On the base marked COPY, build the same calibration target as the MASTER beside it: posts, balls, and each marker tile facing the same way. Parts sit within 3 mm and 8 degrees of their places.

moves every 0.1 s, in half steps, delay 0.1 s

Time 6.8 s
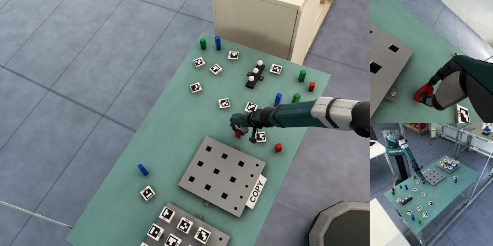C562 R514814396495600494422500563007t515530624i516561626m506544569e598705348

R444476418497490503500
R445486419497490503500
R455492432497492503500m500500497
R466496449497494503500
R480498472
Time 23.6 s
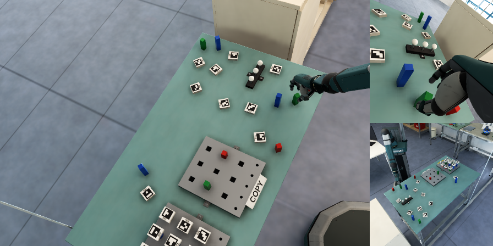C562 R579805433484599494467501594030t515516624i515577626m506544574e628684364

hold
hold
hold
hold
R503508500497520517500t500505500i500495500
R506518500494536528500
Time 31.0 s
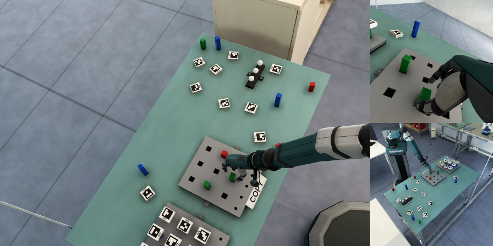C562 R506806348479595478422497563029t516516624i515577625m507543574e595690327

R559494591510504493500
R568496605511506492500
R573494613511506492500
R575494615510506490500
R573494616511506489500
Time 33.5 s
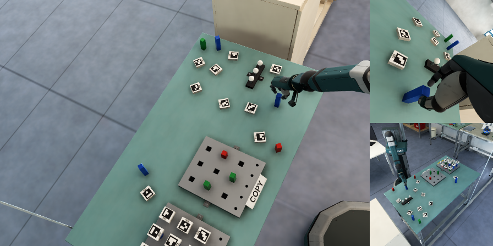C562 R561806433505600504432500573015t516525624i516567625m507543574e619691363

Rt500506499i500495499m500500499
R500502500499502501500t500501500i500498500m499500500
R501500501496512507500t500505499i500495499m500500499
R503500503490524513500t500507498i501492498m500500497
R506500503486534520500t501506498i501494498
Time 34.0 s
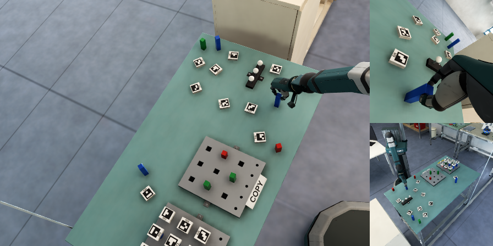C562 R560808433503600503434500575010t515529624i516564625m506543573e619693364

R506500503484540524500t500505499m500500497
R507500501486544528500t500503500i500497500m500500497
R507500501487542530500m500500497
R507500501490534524500m500500497
R506502500493524518500i500496499m500501498
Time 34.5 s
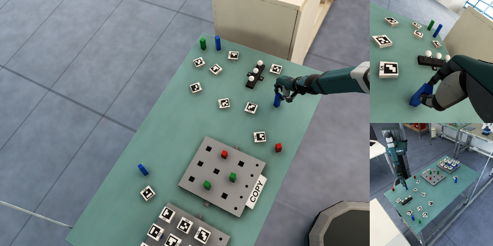C562 R561808433480598493464499593008t515530624i516562625m507543569e621692364

R503502500496514510500i500497499
R500502500499506504500t500502500i500498500m500500501
R500500500i500499500m500499503
Rt500501500
Rt500503499i500497499m500500503
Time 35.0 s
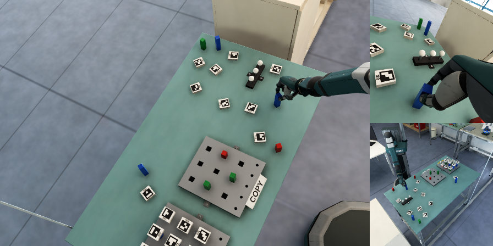C562 R561808433471595492475500597008t515530624i515562626m507544568e621692364

R500502500t500507498i501493498m500500501
Rt501509497i502491497m500501498
Rm500500497
R499496499t501509498m500500497
R486476486500496500500i501492498m500500497
R468456467500492500500m500500497
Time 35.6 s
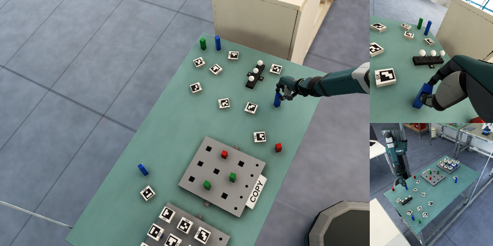C562 R561808433471595492475500597007t515531624i516561625m507544567e621692364

R442454439500486500500
R421466418500480500500i501491497m500501498
R410474406500478500500
R407476404500476500500
R407476404500476500500
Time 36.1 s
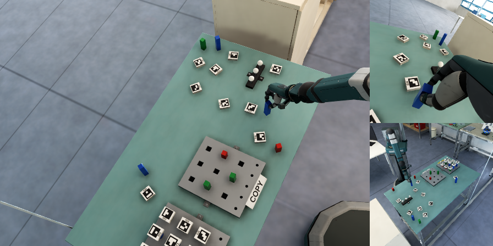C562 R546799417472595489462500593007t515531624i516561625m507545564e616685355

R406476402500476500500
R406476402499478501500
R407476401499478501500
R407476401500478500500
R406476402500478500500
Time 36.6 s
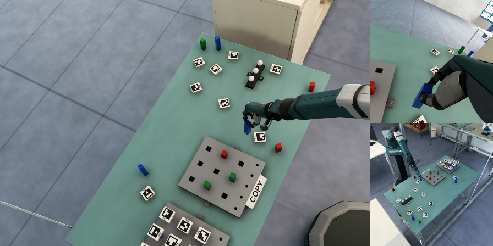C562 R523793393475595483444500583007t516531624i516561625m507545564e608684344

R406480402500480500500
R407488401499480501500
R411512405499480501500
R418538412500482500500
R438552432500486500500
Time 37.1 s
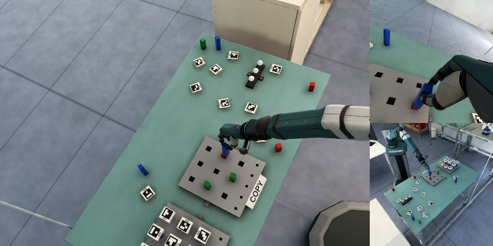C562 R499790368479595479430500571007t516531624i516561625m507545564e598689333

R458548455500492503500
R479530476500496503500
R493512490
hold
hold
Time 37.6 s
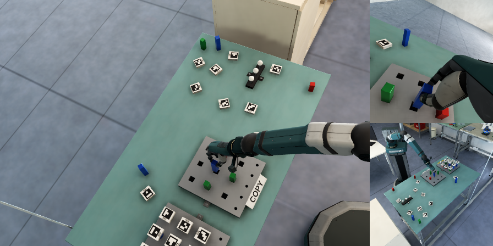C562 R489800358480595477424500566007t516531624i516561625m507545564e591699330

R500504497501498499500
R500510494503494497500
R500512494503494497500
R500508497
R501508499
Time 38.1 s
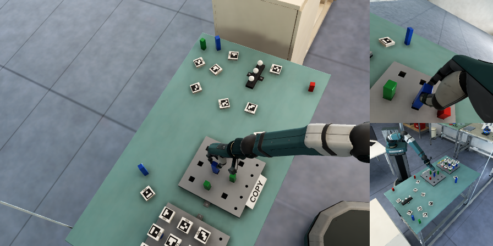C562 R489802357482596478423500563007t516531624i516561625m507545564e591700330

R501508501
R501512501
R501512501
R501514501497504500500
R503512503494508503500
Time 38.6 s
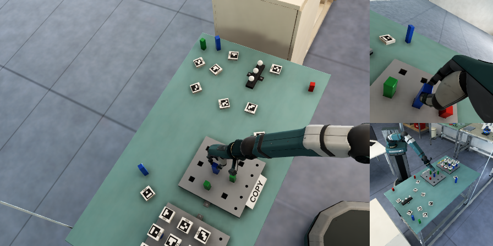C562 R489804357482596478423500563007t516531624i516561625m507545564e590702330

R503508503
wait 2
Rt501507498i501494498m500500499
Rt500502500i500498500
Rt500499500i500501500m500500501
Rt500497500i500503500m500500501
Rt500495500i500505500
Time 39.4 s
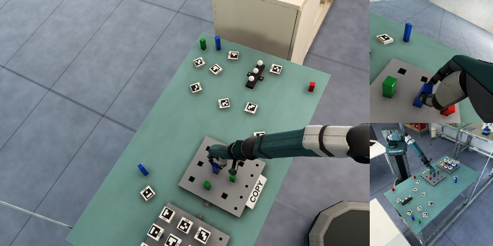C562 R490806357480595477425501566009t515530624i516563625m507545563e590703330

Rt500485500i500515500m500501503
Rt500488500i500513500m500499507
Rt500492500m500498508
Ri500502500m499499507
hold
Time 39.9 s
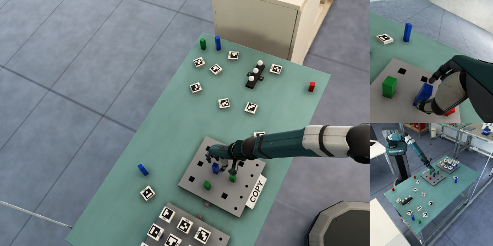C562 R490806357480595477425501566028t515517624i516577625m507544570e590703330

hold
Rm500500501
R500494500
R500472500
R506452506
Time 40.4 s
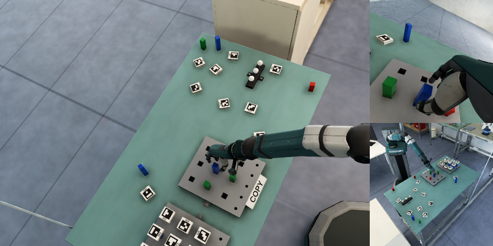C562 R490805357480595477425501566029t515516624i516577625m506544574e590703330

R530462524501504499500
R559490548503506497500
R585508571503510497500
R599510582504512496500
R604510585504514496500
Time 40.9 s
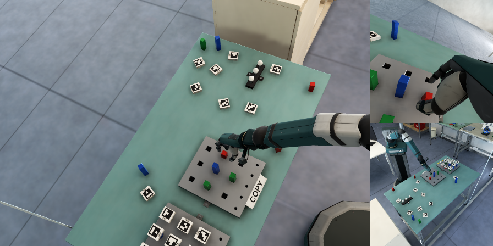C562 R503801368480596480429500570029t515516624i516577625m506544574e596694334

R606510587504514496500
R606512589504516496500
R607512591503516494500
R607510591503516494500
R607510591503516494500
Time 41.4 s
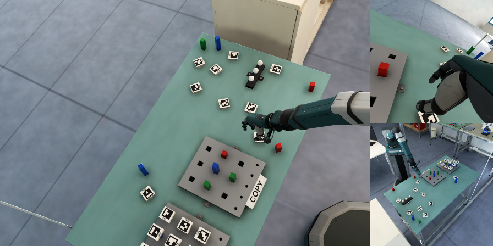C562 R529803390481597485439500579029t515516624i516577625m506544574e606686344

R607510591504516496500
R607512591504518496500
R609512589503518494500
R609512589503518494500
R607510591503518494500
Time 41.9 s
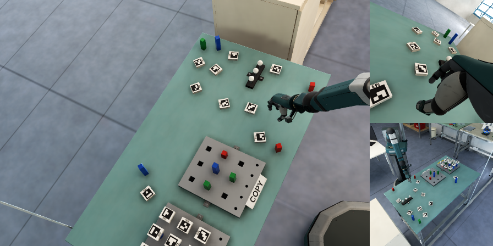C562 R556806413484598491452500588029t515516624i516577625m506544574e616684355

R610512591503518494500
R609512589503518494500
R609510589503518494500
R607510591503516494500
R606512587503516494500
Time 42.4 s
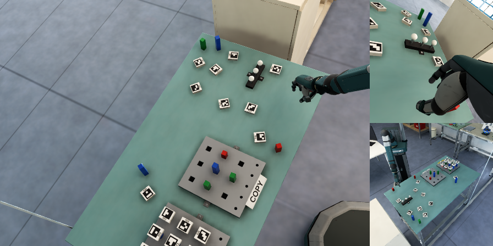C562 R583809435487599496466500594029t515516624i516577625m506544574e628686365

R590510574501514496500
R571506557501510496500
R539502531500506497500
R517500511
hold
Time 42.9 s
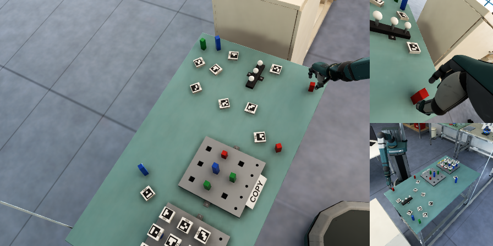C562 R600811450490599497475500597029t515516624i516577625m506544574e637691373

hold
R500510503501502501500t500505500i500495500
R499522504500504503500
R500528503t500505500i500495500
R500528500t500505500i500495500
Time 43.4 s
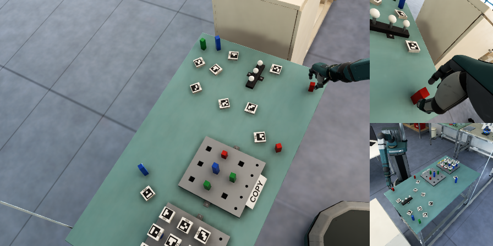C562 R600814450488599497477500597023t515520625i516573625m506544574e637692374

R500522500t500504500i500495500
R500514500t500504500i500495500
R500506500t499505500i499495500
Ri499495500
Rt500505500i500495500
